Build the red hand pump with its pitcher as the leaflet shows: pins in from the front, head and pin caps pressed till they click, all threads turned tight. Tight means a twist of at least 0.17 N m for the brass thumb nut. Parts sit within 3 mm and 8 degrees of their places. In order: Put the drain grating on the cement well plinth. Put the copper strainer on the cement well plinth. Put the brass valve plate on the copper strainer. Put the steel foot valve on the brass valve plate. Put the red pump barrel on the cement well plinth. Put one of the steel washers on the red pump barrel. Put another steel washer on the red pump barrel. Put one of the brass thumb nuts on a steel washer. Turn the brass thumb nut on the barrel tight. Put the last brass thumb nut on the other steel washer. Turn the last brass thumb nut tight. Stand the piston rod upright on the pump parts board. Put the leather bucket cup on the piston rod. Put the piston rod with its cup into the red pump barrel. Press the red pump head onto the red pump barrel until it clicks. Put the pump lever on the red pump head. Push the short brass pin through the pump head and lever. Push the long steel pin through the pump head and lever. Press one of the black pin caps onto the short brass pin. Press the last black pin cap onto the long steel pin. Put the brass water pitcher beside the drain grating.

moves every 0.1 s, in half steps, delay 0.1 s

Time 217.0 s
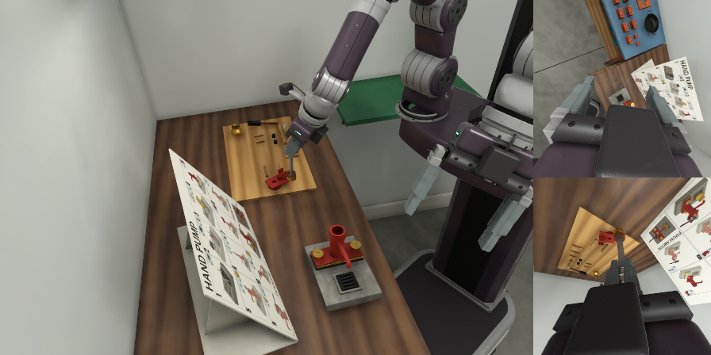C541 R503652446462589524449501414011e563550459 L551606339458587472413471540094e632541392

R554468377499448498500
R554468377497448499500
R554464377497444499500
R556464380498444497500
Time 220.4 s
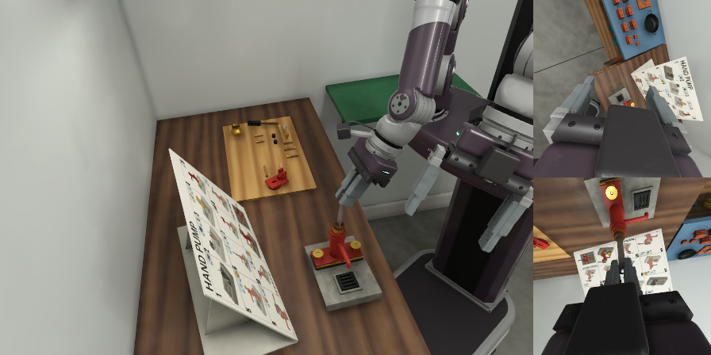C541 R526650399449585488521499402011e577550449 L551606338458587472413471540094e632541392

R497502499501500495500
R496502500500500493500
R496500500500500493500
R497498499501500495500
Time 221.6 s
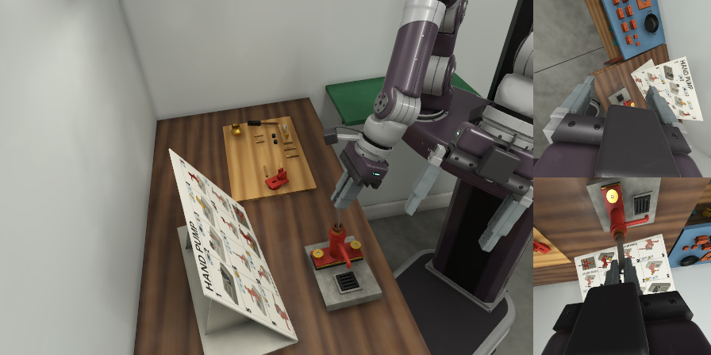C541 R524651399458590490521499402011e573549447 L552605339458587472413471540094e632541392

hold
R501524502
R501550502
R501560502
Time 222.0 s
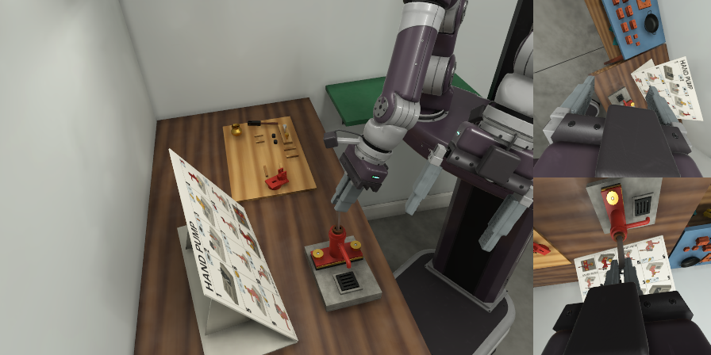C541 R524655399458590491521499402011e573550446 L552605339458586472413471540094e632541392

R501556502
R503546501
R504530502
R504514502
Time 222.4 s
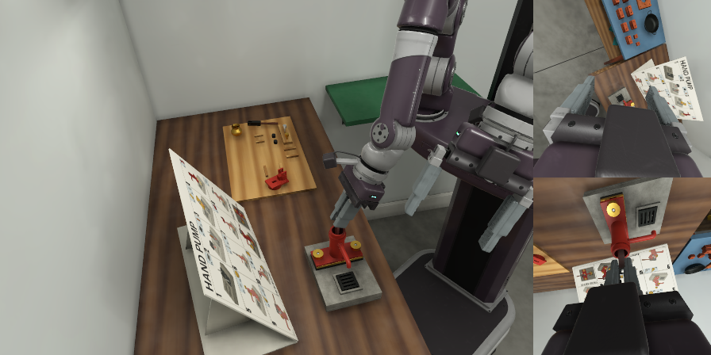C541 R524666399458590491521499402011e569557440 L551606338458587472413471540094e632541392

hold
R501498502
hold
R501500502500500500520
hold
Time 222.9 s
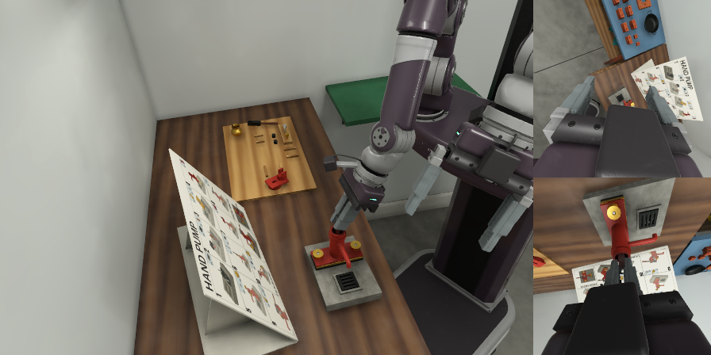C541 R524667399458590490521499402011e569558439 L552605339458587472413471540094e632541392

R501498502
hold
R501496502
R501480502
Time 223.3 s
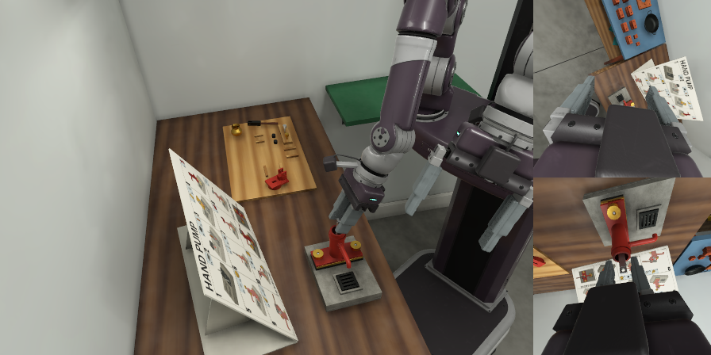C541 R524667399458590490521499402031e569558439 L552606339458587472413471540094e632541392

R501462502
R501450502
R499444503503502501500
R493452511516506504500
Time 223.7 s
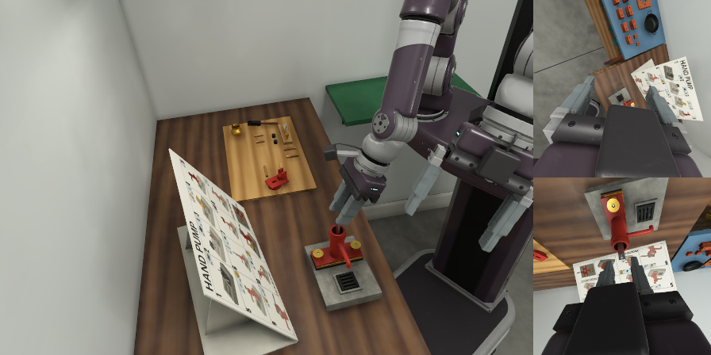C541 R524659399458590490521499402031e571554442 L552605339458587472413471540094e632541392

R489468521531512509500
R491478531544518515500
R493480544552520520500
R492484556550518529500
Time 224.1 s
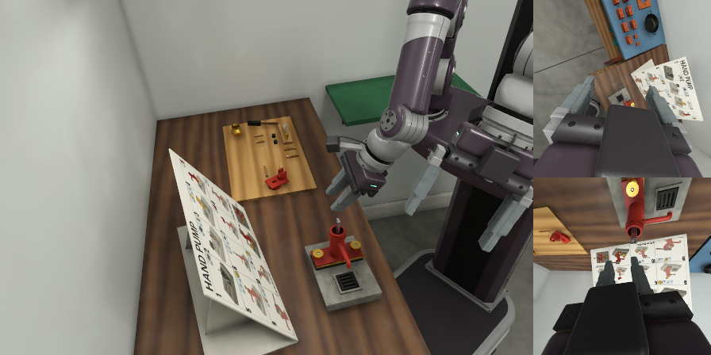C541 R522653403452587512512520403031e572553440 L551606339458587472413471540094e632541392

R483494566539512535523
R468518568516496530500
R458542570493480520500
R463552574484474508500
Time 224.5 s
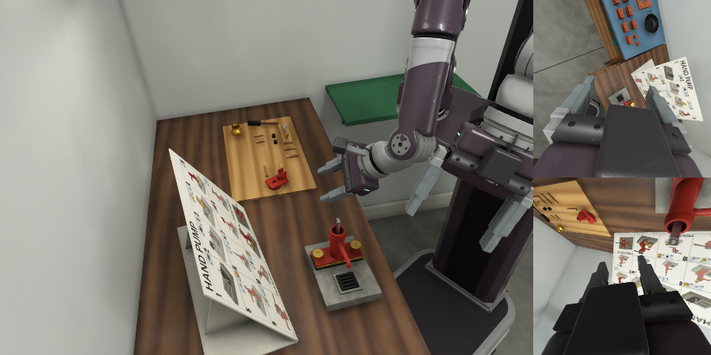C541 R518653415437569535499545411054e572557434 L552606338458587473413471540094e632541392

R474552574485474498500e475500543
R478544572490478494500e470500539
R476536568492482495500e470508544 Le500500500
R472532559491484496500
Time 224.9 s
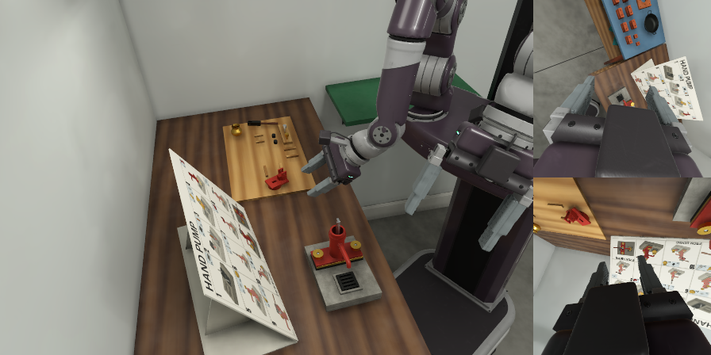C541 R510664432432572515516535408054e566558442 L552605339458587473413471540094e632541392

R474528550489484497500
R476528542487484494500
R477528535483484491500
R479528531481484488500
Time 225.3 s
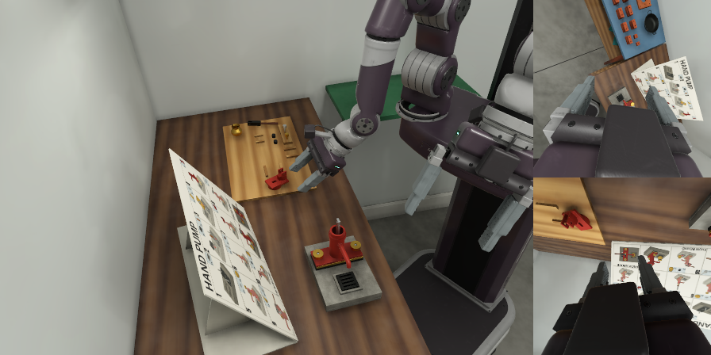C541 R505670441433574503527528408054e561561453 L551605339458587473413471540094e632541392

R482530536484486481500
R477528556496488470500
R474524574506490459500
R471516576515494456500e440492531 Le501500502
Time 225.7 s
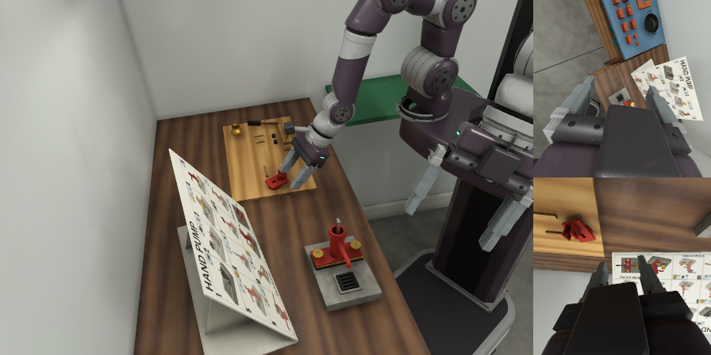C541 R499677452449585489541513410054e556564464 L552605339458587473413471540094e632541392

R469508572520496455500e426492521 Le501500502
R470504560514496454500
R473502556510496454500
R479504543508496458500
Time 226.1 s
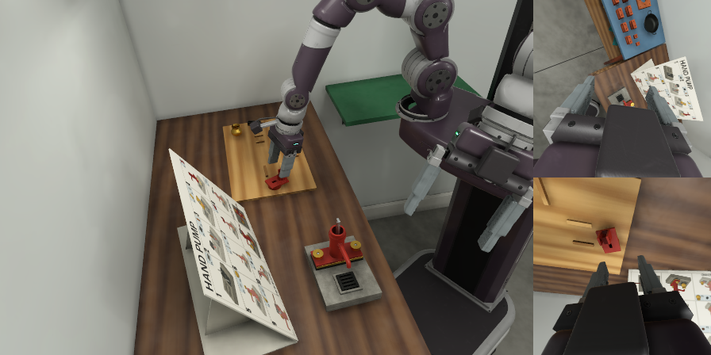C541 R492679466480598497547507412054e543564470 L551606339458587472413471540094e632541392

R485512533506496466500
R491528517503498482500
R499538503
R503524498500500500500
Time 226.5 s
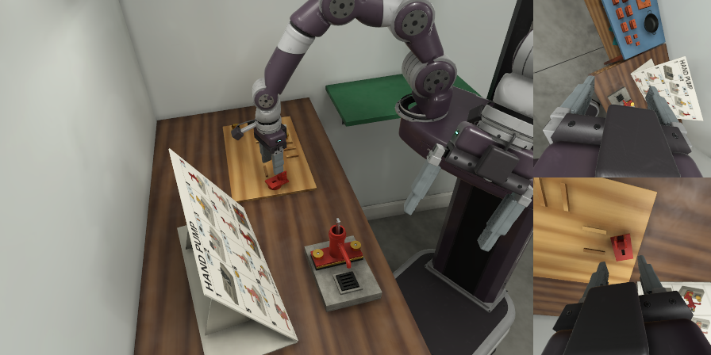C541 R489684472501600500550500413054e533571473 L551605339458587472413471540094e632541392

R503506498
hold
hold
hold
hold
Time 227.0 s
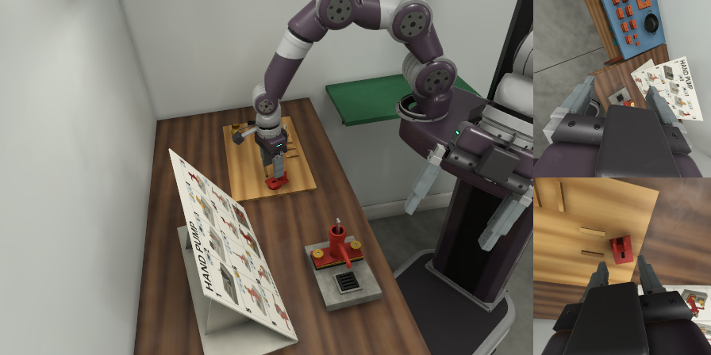C541 R489686472501600500550500413054e531573473 L551605339458587472413471540094e632541392

hold
R503498498
hold
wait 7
R502504499
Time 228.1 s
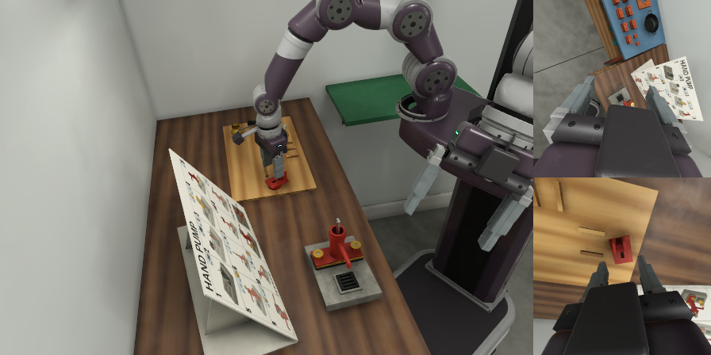C541 R489686471501600500550500413054e531573473 L551605339458587472413471540094e632541392

R502514499501498502500
R502530499
R502542499
R500548500
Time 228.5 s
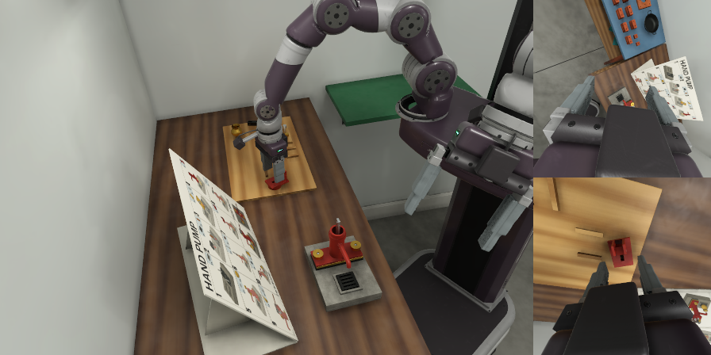C541 R489691471500600501551500414054e529575472 L551605339458587472413471540094e632541392

R501546502
R503528501
R503508501
hold
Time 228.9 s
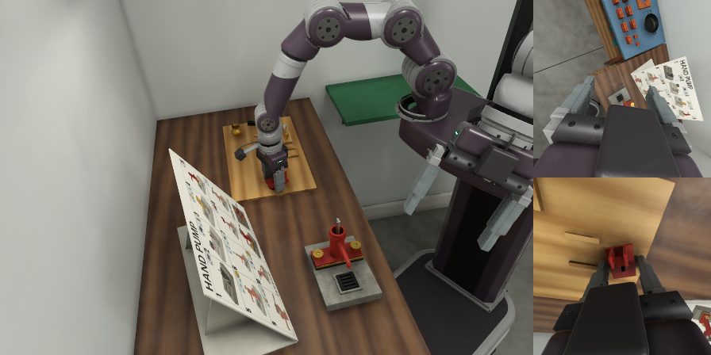C541 R489699471500600501551500414054e526582472 L551605339458587472413471540094e632541392

hold
R502498499500500500460
R502498499500500500460
R502498499500500500460
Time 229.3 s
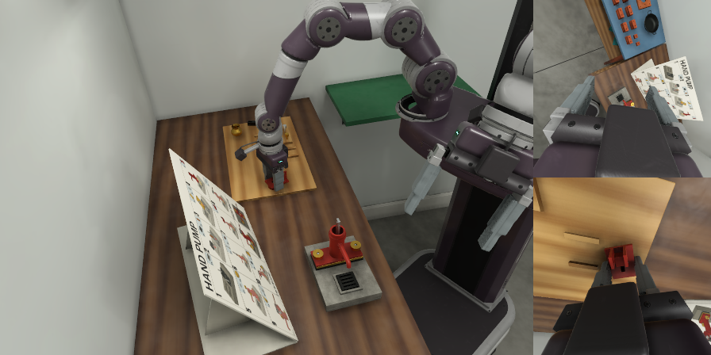C541 R489699471500600501551500414042e526582472 L551605339458587472413471540094e632541392

R503498501500500500490
R503498501498500501490
R503498501500500500490
hold
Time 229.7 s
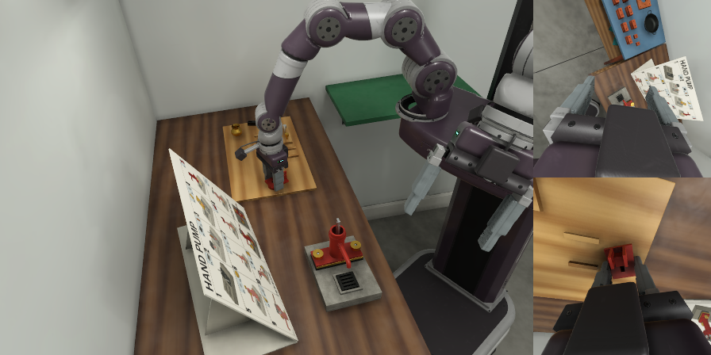C541 R489699471500600500551500414042e526582472 L551605339458587472413471540094e632541392

hold
hold
hold
R502474499
R504450495500498500500
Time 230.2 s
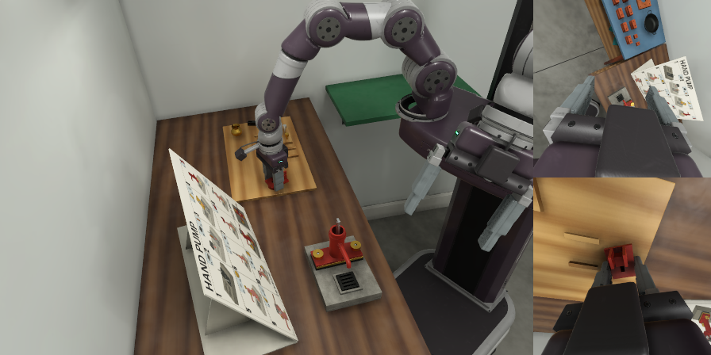C541 R489699471501600501551500414042e526582472 L551605339458587472413471540094e632541392

R512440474500486500500
R526442447500472500500
R539444416501458497500
R548446397500448496500
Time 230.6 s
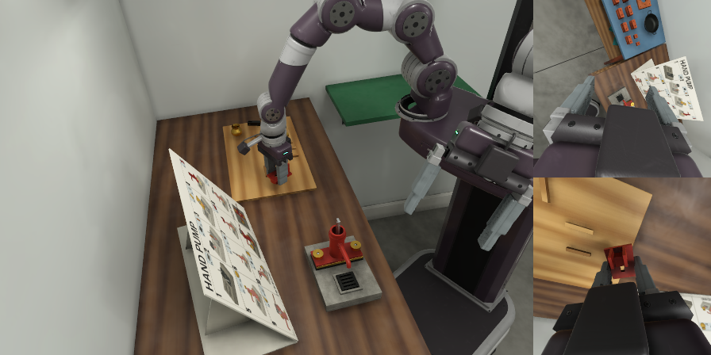C541 R491689466500600501559501419042e531574469 L551605339458587472413471540094e632541392

R551444390500446496500
R554442391499448498500
R556444392499448498500
R556444392498448497500
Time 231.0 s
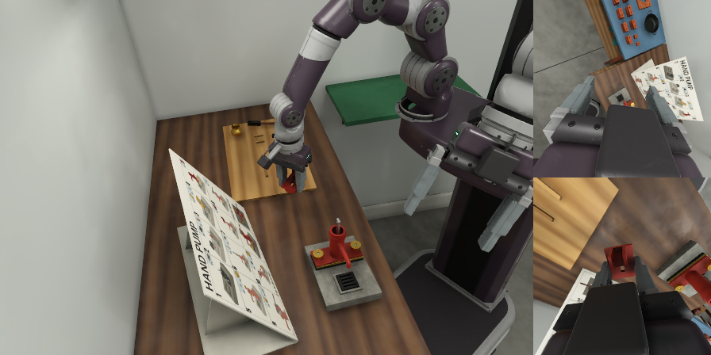C541 R503676441501600502587501451042e542565457 L551606339458587472413471540094e632541392

R556444392498448497500
R559446392497448499500
R559444392497448499500
R558444395497448499500
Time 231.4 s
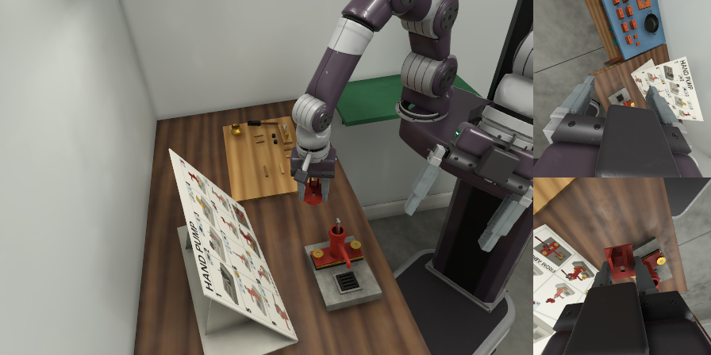C541 R515665418500600502599500488042e553559448 L551606339458587472413471540094e632541392

R551458409497452499500
R543482428497458499500
R525512457497474499500
R510532485
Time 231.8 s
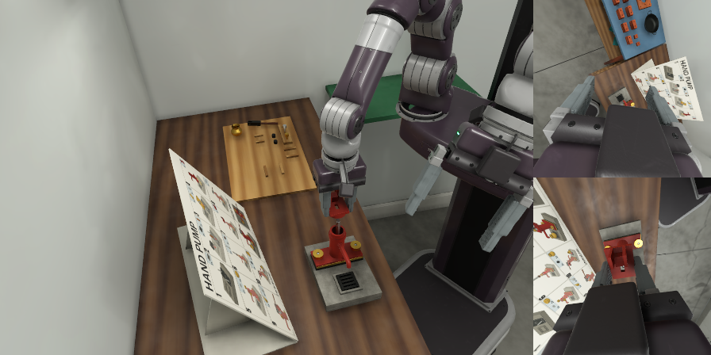C541 R525658400499600502598500520042e560557442 L552605338458587472413471540094e632541392

R500526500
R499508503
hold
hold
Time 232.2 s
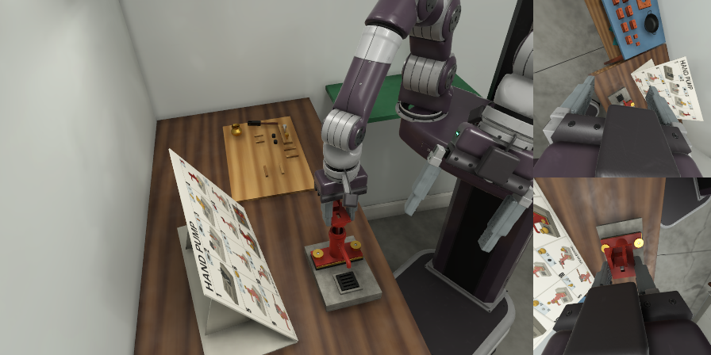C541 R525663399500600501598500522042e559560439 L551606339458587472413471540094e632541392

hold
hold
R501498502
hold
hold
R501498502
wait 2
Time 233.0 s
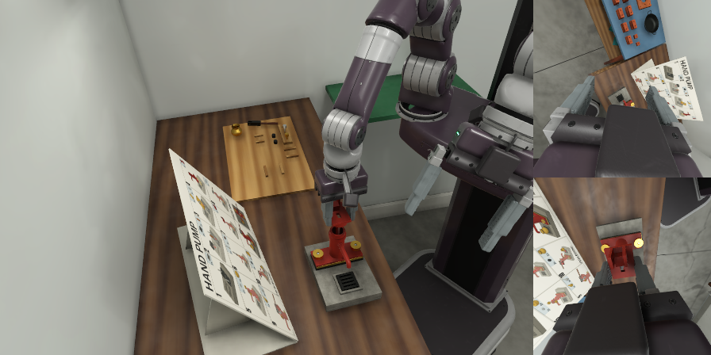C541 R525663399500600501598500522042e559560439 L551605339458587472413471540094e632541392

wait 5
R502498499500502500500
R501500497
R501502497498502501500
R500502500
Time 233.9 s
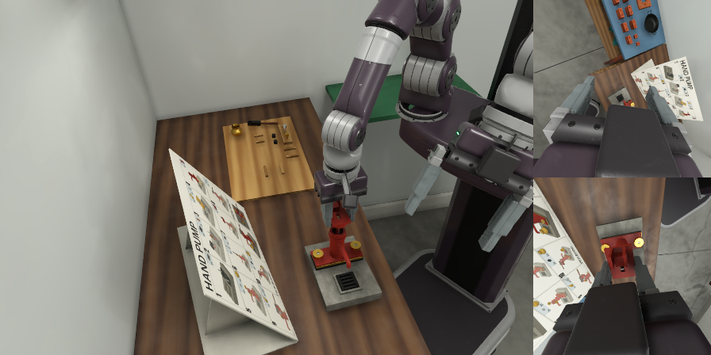C541 R525663399500600501598500521042e559560439 L551605339458587472413471540094e632541392

R501506502
R501510502
R503508501
hold
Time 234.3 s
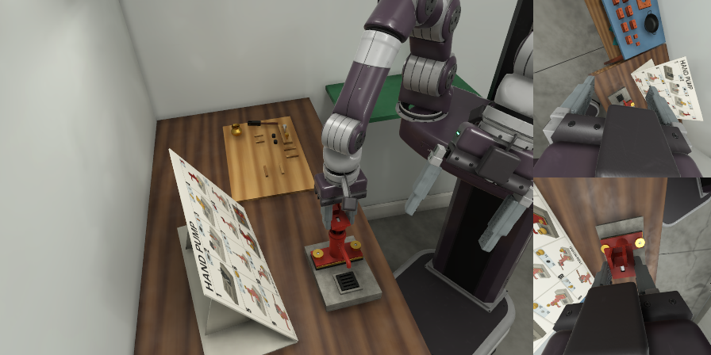C541 R525665399499600500598501520042e558561438 L552605339458587472413471540094e632541392

hold
hold
hold
R501512502
R499526503
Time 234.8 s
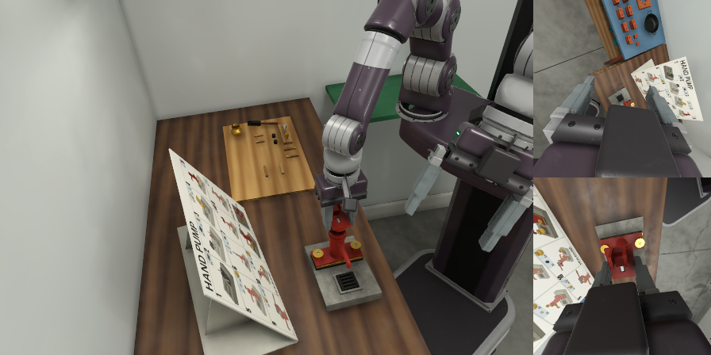C541 R525666399499600500598501520042e558561438 L552605339458587472413471540094e632541392

R498526501
R500518500
R503512501
R501516502
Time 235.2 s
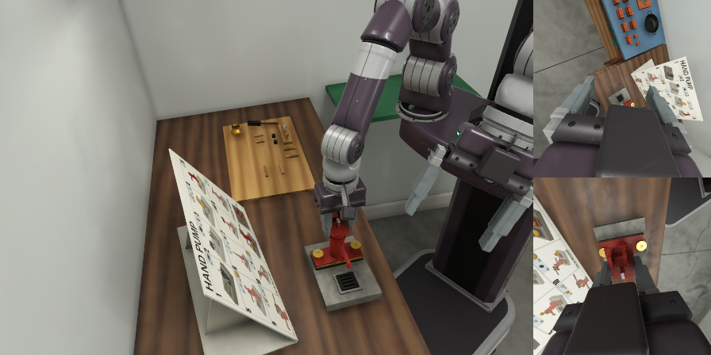C541 R525671399499600500598501520042e557564436 L552605339458587472413471540094e632541392

R501520502
R501522502
hold
R501514502
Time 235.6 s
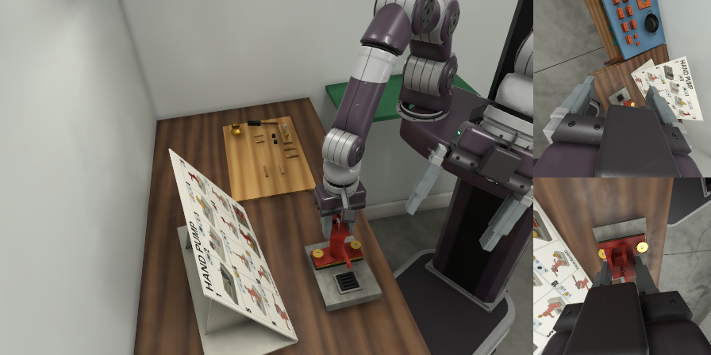C541 R525673399499600500598501520042e556565435 L552605339458586472413471540094e632541392

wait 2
R501504502
R501494502
R501492502
hold
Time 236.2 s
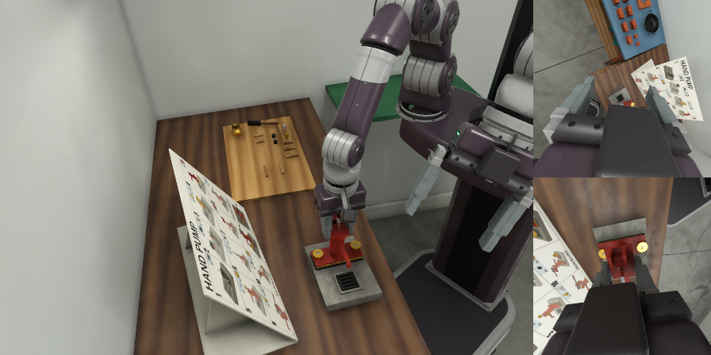C541 R525673399499600500598501520042e556565436 L551606338458587473413471540094e632541392

hold
hold
R501494502500500500510
R501494502500500500508
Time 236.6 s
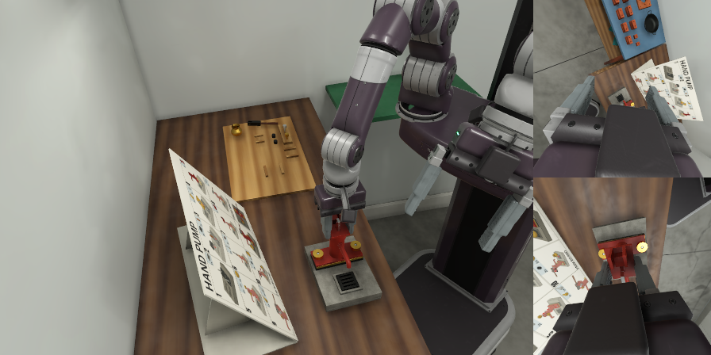C541 R525673399499600500598501520042e556565436 L551605338458587472413471540094e632541392

hold
hold
R501496502
R501480502
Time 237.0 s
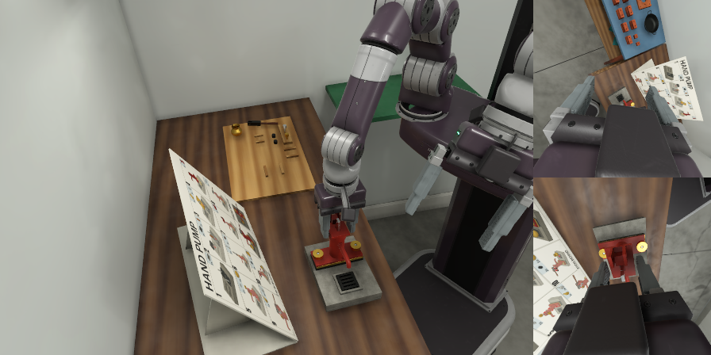C541 R524672399499600500598501520050e556565436 L552605339458587472413471540094e632541392

R502460503
R504442502
R500438507500498500500
R486456532502492499500
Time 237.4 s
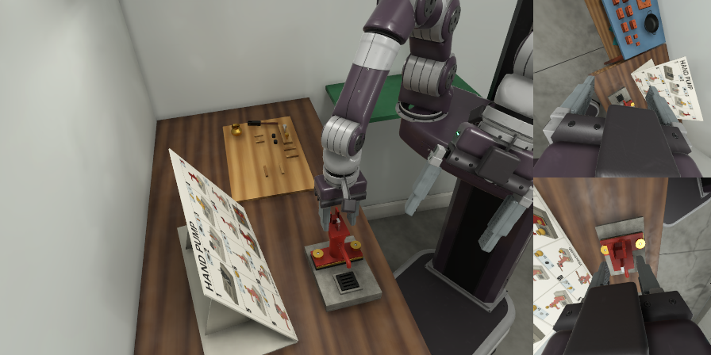C541 R525665399499600500598501520050e559561439 L551605339458587472413471540094e632541392

R470480562503484498500
R459502592502478496500
R455516611502474496500
R454520618502474499500
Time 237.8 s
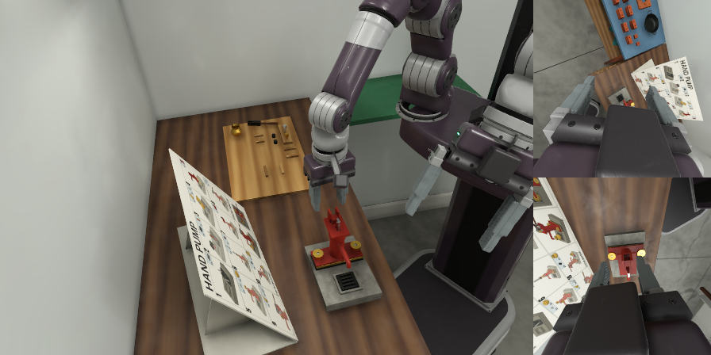C541 R519659411501600501595499531050e558557446 L552606338458587473413471540094e632541392

R455522620503474501475
R454522618504474500500
R453522617504474500500
R451522618503476501500
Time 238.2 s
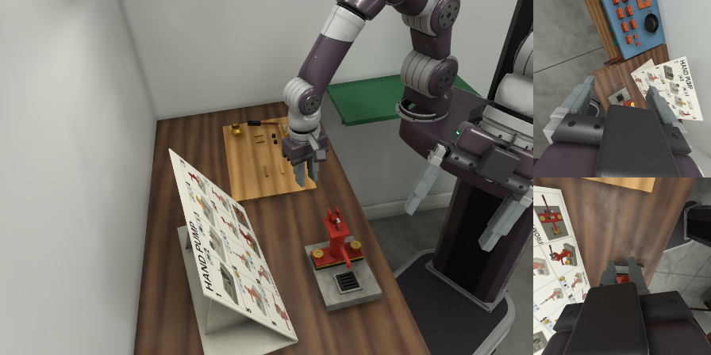C541 R509664435502600502587498548025e552557456 L552605339458587473413471540094e632541392

R450520619504476502500
R450520619504476502500
R454520618502476503500
R457520619502474503500
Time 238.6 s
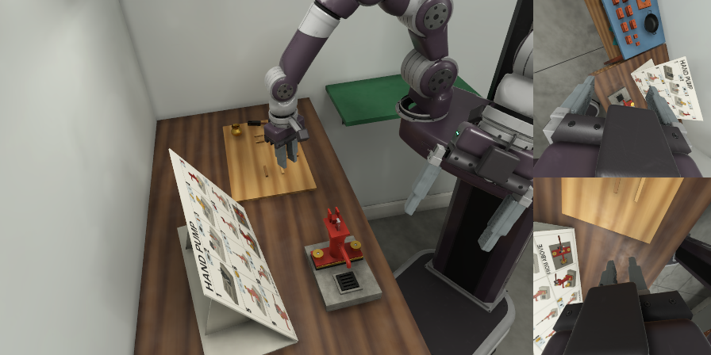C541 R499668457502600503579497562025e544560467 L551605339458587473413471540094e632541392

R457520619502474503500
R458522621500474504500
R462522623501474506500
R465522624503474505500
